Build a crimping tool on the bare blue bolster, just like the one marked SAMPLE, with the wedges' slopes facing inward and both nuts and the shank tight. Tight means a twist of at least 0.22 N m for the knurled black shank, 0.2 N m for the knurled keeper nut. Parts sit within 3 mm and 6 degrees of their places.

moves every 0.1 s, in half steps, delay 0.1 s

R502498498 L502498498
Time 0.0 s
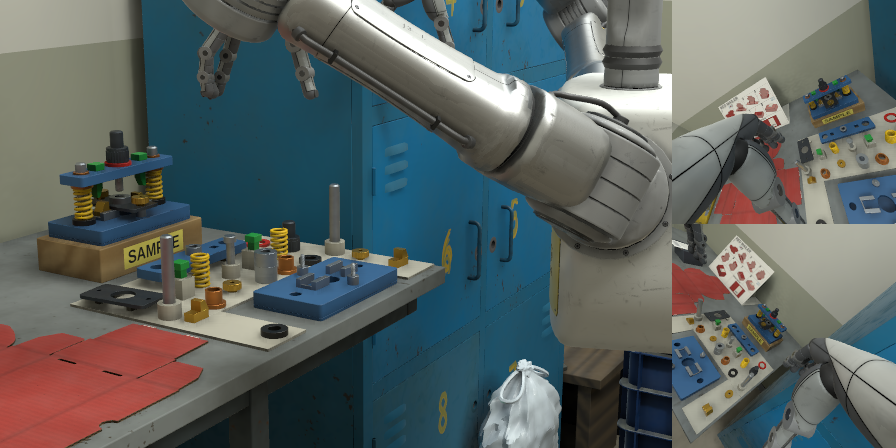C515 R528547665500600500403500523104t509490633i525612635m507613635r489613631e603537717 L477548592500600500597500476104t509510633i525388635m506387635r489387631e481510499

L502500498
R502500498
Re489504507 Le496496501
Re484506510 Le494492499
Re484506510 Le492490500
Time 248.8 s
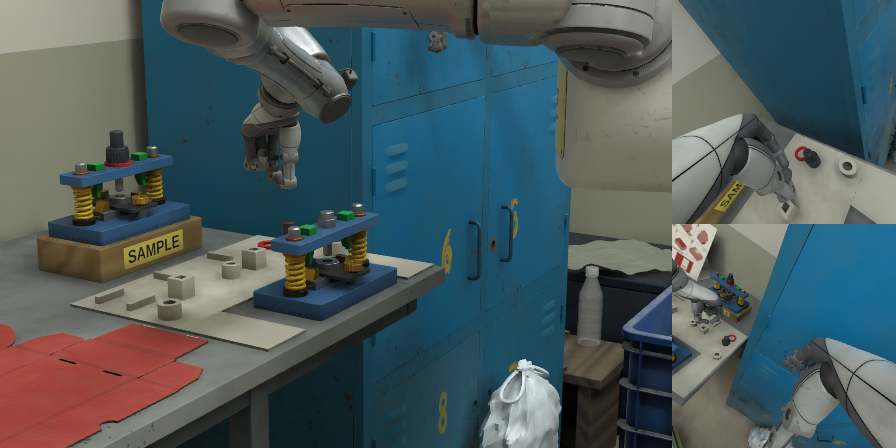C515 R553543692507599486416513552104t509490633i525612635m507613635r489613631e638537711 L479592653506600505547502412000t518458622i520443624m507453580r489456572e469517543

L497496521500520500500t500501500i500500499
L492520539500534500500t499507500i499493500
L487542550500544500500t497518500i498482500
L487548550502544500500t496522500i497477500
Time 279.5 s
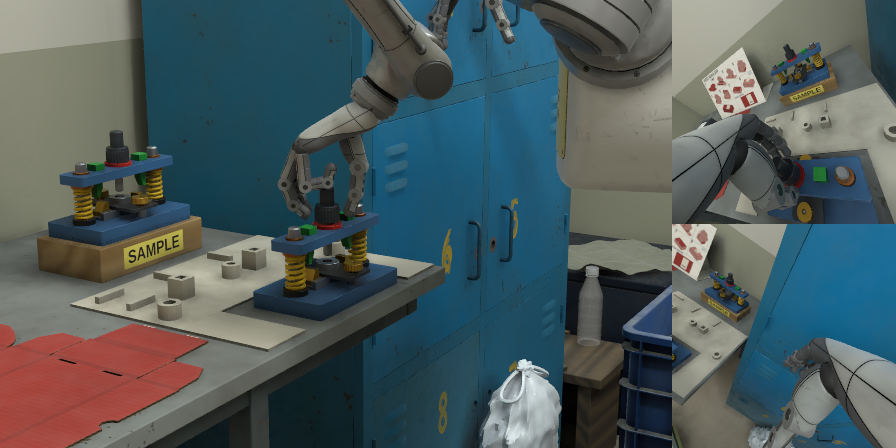C515 R553543692507599486416513552104t509490633i525612635m507613635r489613631e637537711 L496591614501600500600499497042t514479634i526420635m507420635r489457571e483481559

hold
Lt500498500i500501500m500502500
L502496500t501495500i500505500m500505500
Lt501492500i500508500m500508500
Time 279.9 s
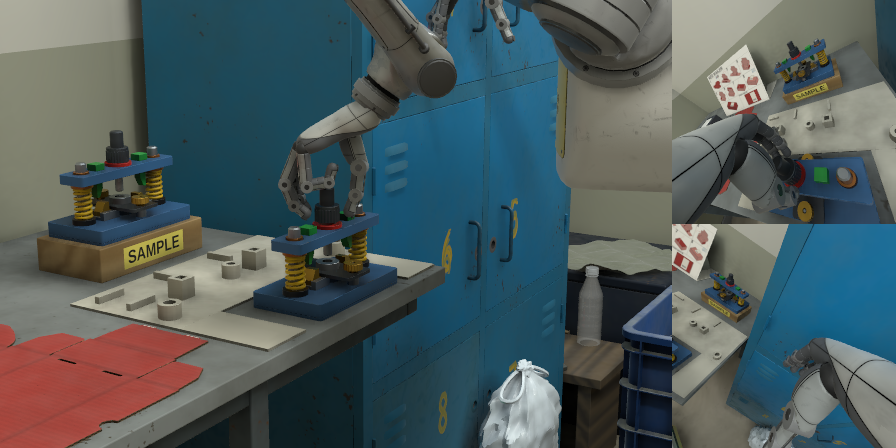C515 R553543692507599486416513552104t509490633i525612635m507613635r489613631e638537711 L496591614500600499600500497040t514478634i526421635m507421635r489457571e484481560

L500498498t502490500i500510500m500510500
Lt502490500i499510500
Lt500497499i499500500m500500499
Lt501490497i499501499m499502498r500499497
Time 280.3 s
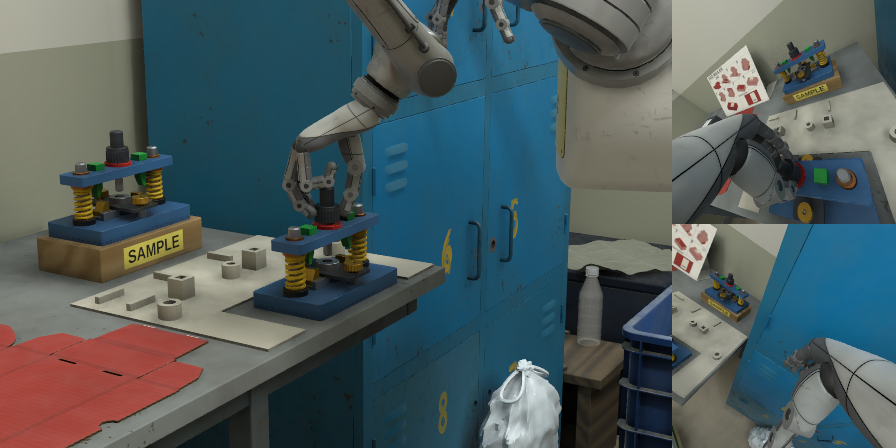C515 R553543692507599486416513552104t509490633i525612635m507613635r489613631e638537711 L496591614500600499600500497027t515472635i526429636m507429636r489457571e484481560

Lt501484495i499505498m499506497r500500497
Lt501485496i499506498r500500497
Lt501483495i499509497m500509497r500500497
L499498496500506502500t501483496i499509498r500500497
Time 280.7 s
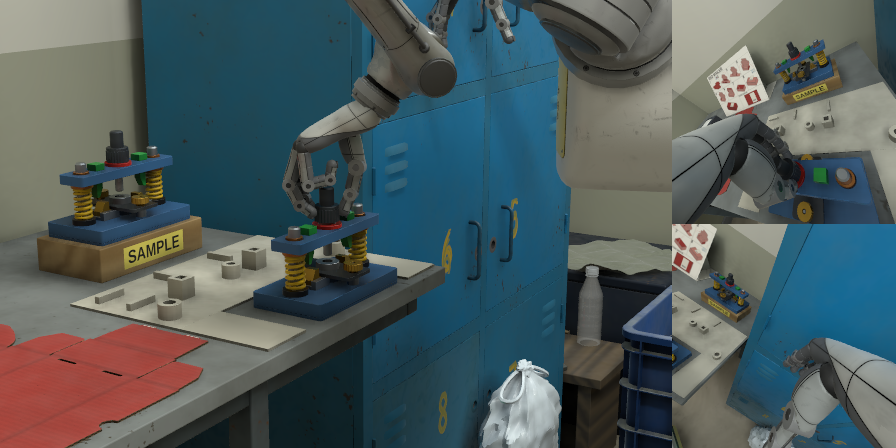C515 R553543692507599486416513552104t509490633i525612635m507613635r489613631e638537711 L496591614500600499600500497026t515471634i526429635m506429635r489456567e484481560

L500498498502544502500t501483495i499508498r500499497
L500498498502584500500t501483495r500499497
L499498496500604500500t501483495r500499497e460500413
L501498496500608500500t501483495r500499497
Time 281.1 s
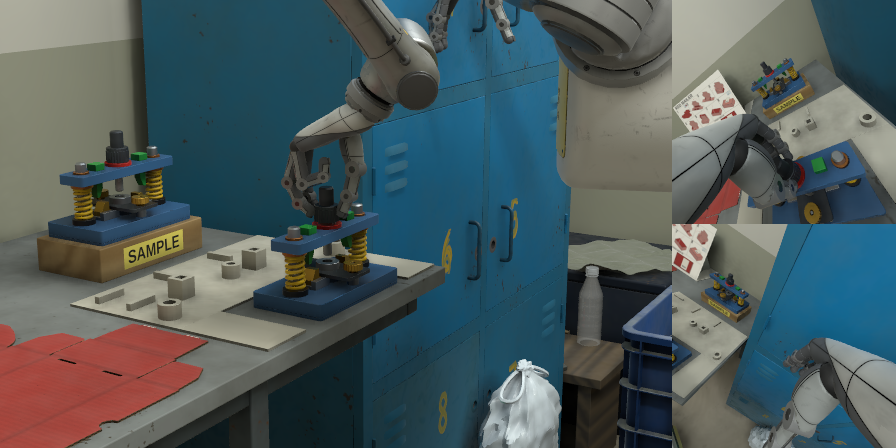C515 R553543692507599486416513552104t509490633i525612635m507613635r489613631e638537711 L496591614500600499585500448026t515471634i526429635m506429635r489455563e478481548

L502498498502608498500t501483496e466506401
L500498498502610498500t501483495r500499498
L502498498502610500500t501483495r500499499
L502498498502608500500t501482495
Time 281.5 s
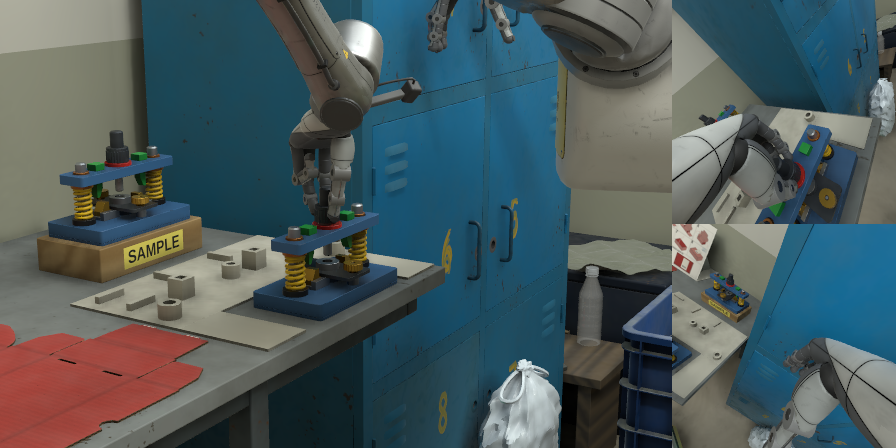C515 R553543692507599486416513552104t509490633i525612635m507613635r489613631e638538711 L496591614499600499521499402026t515471634i526429635m506429635r489454560e472482530

L500498498502608498500t501482496m500507498
L500498498502608498500t500483496
L500498498502608498500t500483496e495524522
L500498498500608498500t500482495
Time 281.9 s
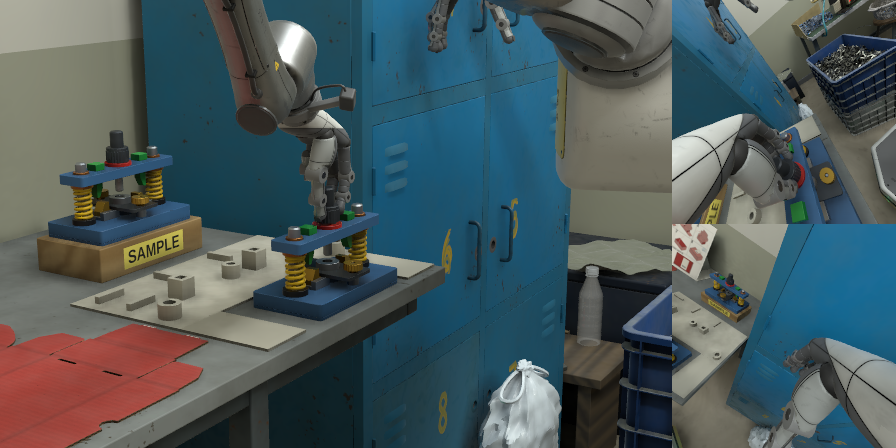C515 R553543692507599486416513552104t509490633i525612635m507613635r489613631e638538711 L496591614499600501444500417026t515471634i526430635m506429635r489454560e471485529

L500498498498608498500t500482495
L502498500500608498500t500483495
L502498500500608498500t500483495m500508497
L502498500498608500500t500483495
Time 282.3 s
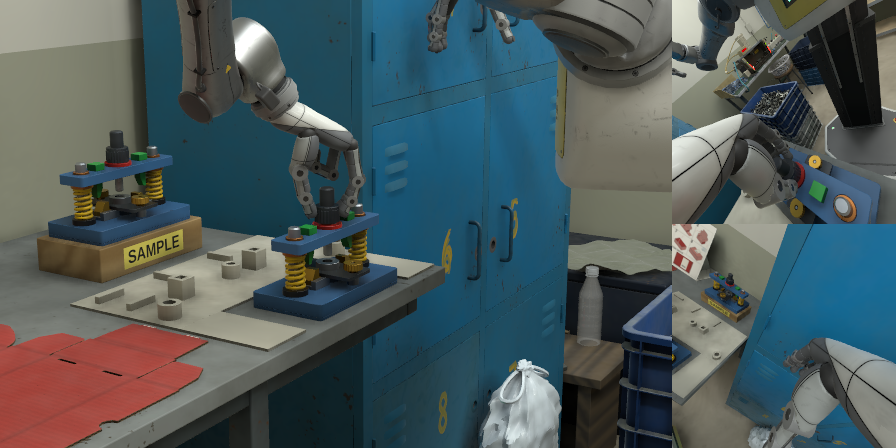C515 R553543692507599486416513552104t509490633i525612635m507613635r489613631e638538711 L496591614500600501404500473026t515471634i526429635m506429635r489454560e472489539

L502498500498608500500t500483495
L502498500498610500500t500483495e542516597
L502498498498610502500t500483495
L503498497498608502500t500483495
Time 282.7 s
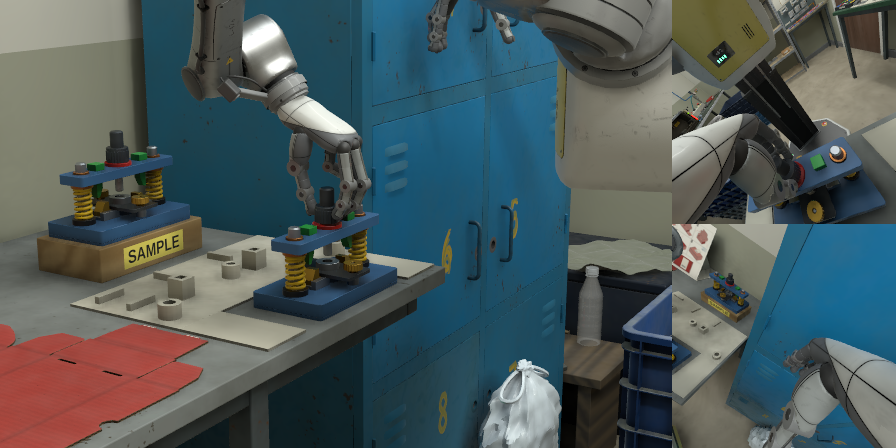C515 R553543692507599486416513553104t509490633i525612635m507613635r489613631e638537711 L496591614501600501419500559026t515471634i526429635m507429635r489454560e480494562

L503498497498608502500t500483495e553488574
L502498498498608502500t500483495
L503498497498608500500t499483495e539488545
L503498497498608500500t499483495e517502523
